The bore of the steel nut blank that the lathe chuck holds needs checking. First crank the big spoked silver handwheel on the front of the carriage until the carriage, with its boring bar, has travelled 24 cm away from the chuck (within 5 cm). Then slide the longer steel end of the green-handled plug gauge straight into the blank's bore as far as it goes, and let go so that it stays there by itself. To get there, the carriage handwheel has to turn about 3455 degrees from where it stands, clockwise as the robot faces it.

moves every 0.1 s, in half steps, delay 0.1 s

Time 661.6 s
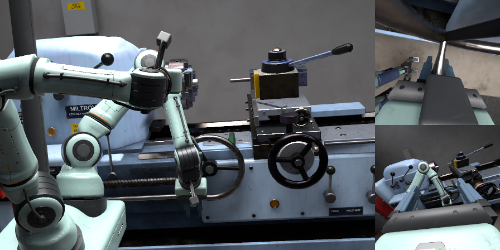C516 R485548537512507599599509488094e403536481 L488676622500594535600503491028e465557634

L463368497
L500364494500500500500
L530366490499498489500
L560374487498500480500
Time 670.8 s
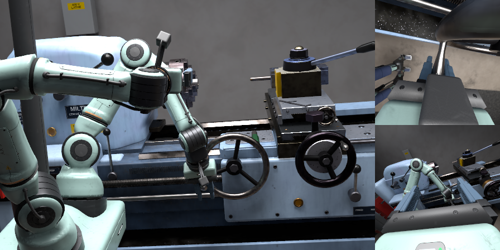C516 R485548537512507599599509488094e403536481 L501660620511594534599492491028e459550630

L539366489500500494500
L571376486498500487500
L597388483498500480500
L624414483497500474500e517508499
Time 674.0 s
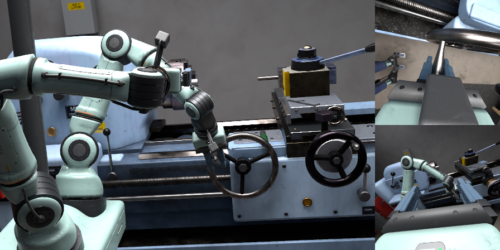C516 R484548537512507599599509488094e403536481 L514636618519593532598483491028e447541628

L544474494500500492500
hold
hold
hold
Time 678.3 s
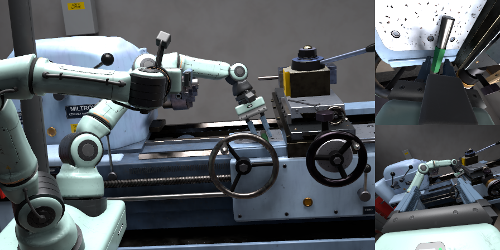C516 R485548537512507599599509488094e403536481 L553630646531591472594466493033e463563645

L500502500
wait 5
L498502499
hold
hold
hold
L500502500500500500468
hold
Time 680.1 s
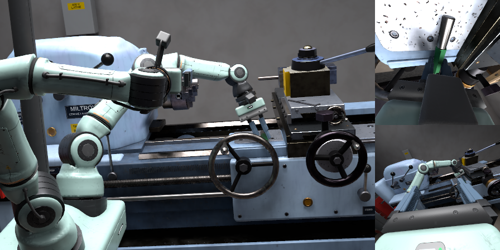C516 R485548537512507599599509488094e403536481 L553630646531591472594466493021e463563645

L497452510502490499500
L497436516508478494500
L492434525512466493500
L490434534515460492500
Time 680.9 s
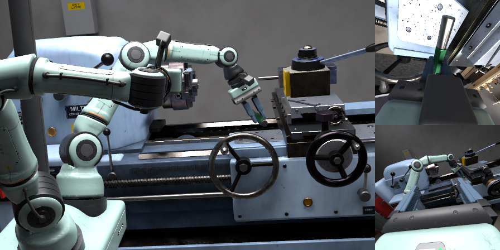C516 R485548537512507599599509488094e403536481 L551613655541591493590460517021e454552640

L476450587515458492500
L473454594515458492500
L474458601515458492500
L472462606517458493500
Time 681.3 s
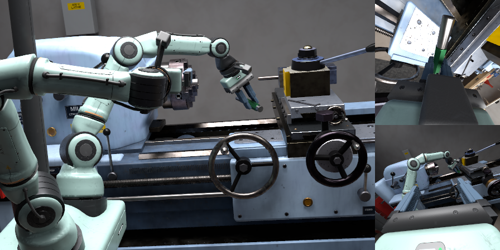C516 R485548537512507599599509488094e403536481 L547604669545589512581454536021e450547638

L471470610517458493500
L472474615517458493500
L472480615515458492500
L472486615515458492500
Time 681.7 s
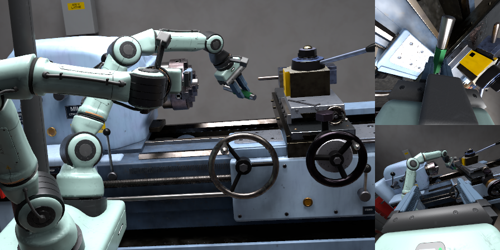C516 R485548537512507599599509488094e403536481 L542598689544584531568446550021e449547638

L472490613515458492500
L473494609515458492500
L475498603517458493500
L477502597517458493500e532536518
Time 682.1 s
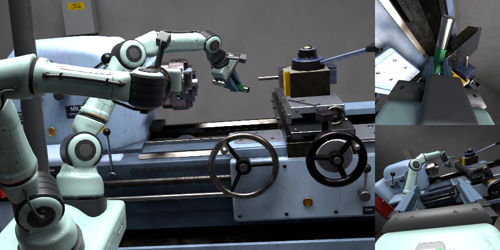C516 R485548537512507599599509488094e403536481 L537597708537579549551439561021e452550640

L478502587517458493500e532538518
L479504577514460494500e535542517
L483504564512464493500e534538510
L485506550512468495500
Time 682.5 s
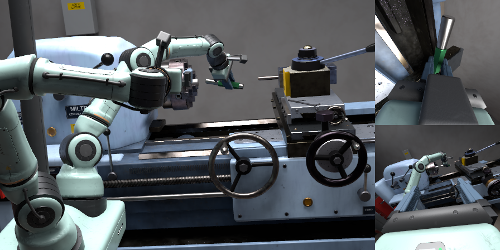C516 R485548537512507599599509488094e403536481 L533597724526573564532431565021e457557643

L487506542510474495500
L486506540507484498500
L486504533
hold
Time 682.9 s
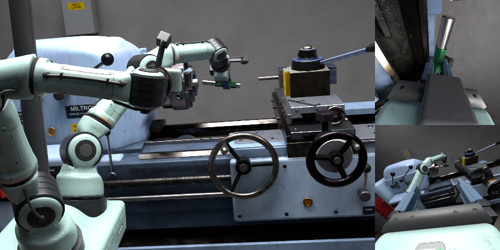C516 R485548537512507599599509488094e403536481 L531599733517568571519427565021e462562645

L496500507
hold
hold
hold
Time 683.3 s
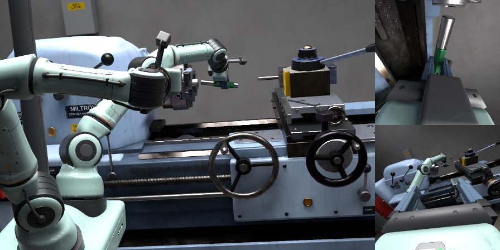C516 R485548537512507599599509488094e403536481 L530599736516568572519427565021e462564646

hold
L496498499
L494496498
L490496499
L490494499
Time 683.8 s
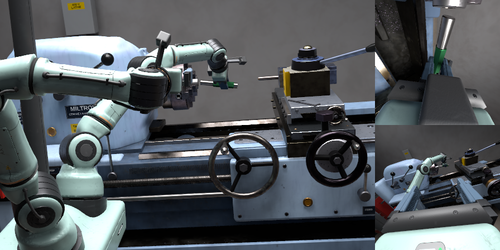C516 R485548537512507599599509488094e403536481 L529599735516568572519427565021e462563646

L487496500
L489496501
L489498501
L489498501
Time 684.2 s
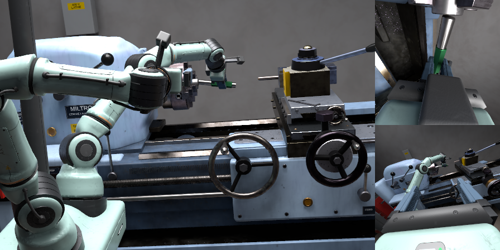C516 R485548537512507599599509488094e403536481 L527599735516568572519427565021e460561645

L490498499
L500498500
L500500500
hold
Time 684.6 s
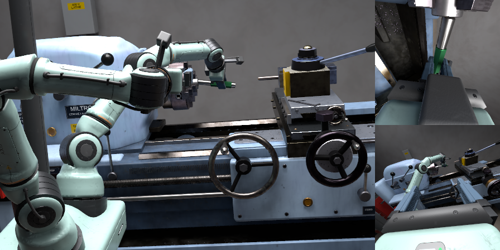C516 R485548537512507599599509488094e403536481 L527599735517568572519427565021e459560645

hold
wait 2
L498498499
L498500499502500501500
L496500501
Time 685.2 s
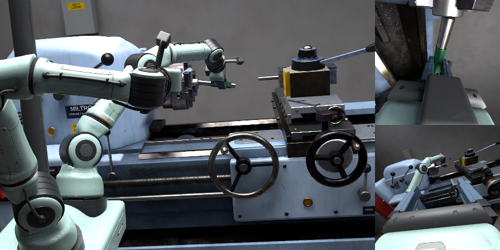C516 R485548537512507599599509488094e403536481 L527599735516568572519427565021e460561645

L496504501
L496504501
L494506500
L496504501
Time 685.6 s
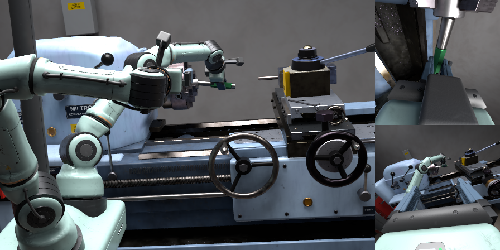C516 R485548537512507599599509488094e403536481 L527600736516567572519426565021e460560645

L496506499
L498506499
L498502499498500493500
L498496499498500487500
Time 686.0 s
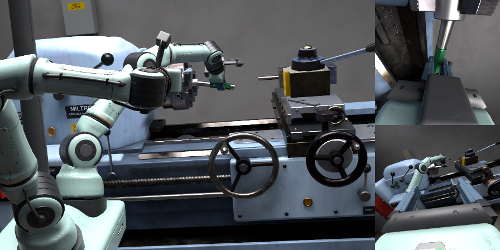C516 R485548537512507599599509488094e403536481 L526600736516567572520426564021e459560645

L498490501496498480500
L496486501496498478500
L496484501496498478500
L494484500496500480500
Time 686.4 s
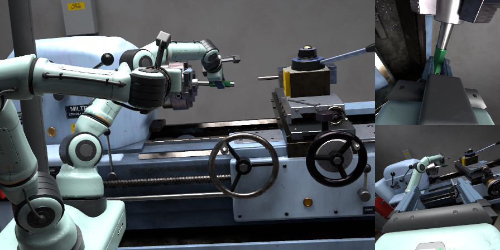C516 R485548537512507599599509488094e403536481 L526598736522566572513425565021e457557645

L494486500498500485500
L494488500
hold
hold
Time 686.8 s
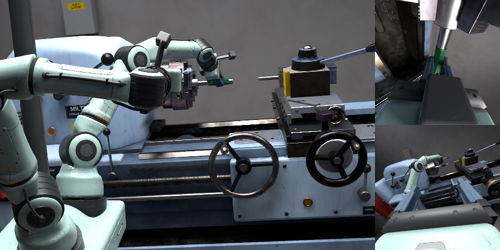C516 R485548537512507599599509488094e403536481 L525596736528565571507425566021e453554644

hold
L494496500500500500500
L485494500
L479494500
L473496500
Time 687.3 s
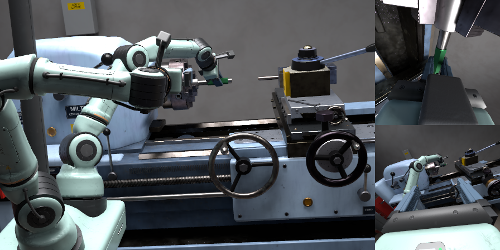C516 R485548537512507599599509488094e403536481 L524596736528565570506426566021e452553644

L468496501499498502500
L466496500
L470496501
L473494500
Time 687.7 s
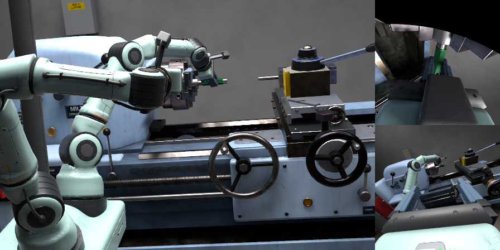C516 R485548537512507599599509488094e403536481 L519596736528566570506426567021e449551643

L475494499
L480494498
L485494500
L490494499
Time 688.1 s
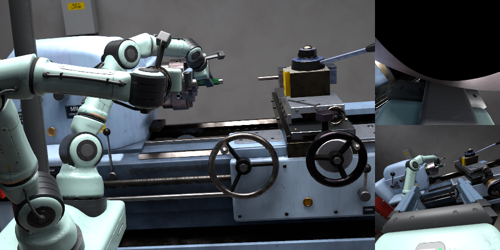C516 R485548537512507599599509488094e403536481 L515596737528566570506426567021e446549643

hold
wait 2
L497496497500500500500
hold
hold
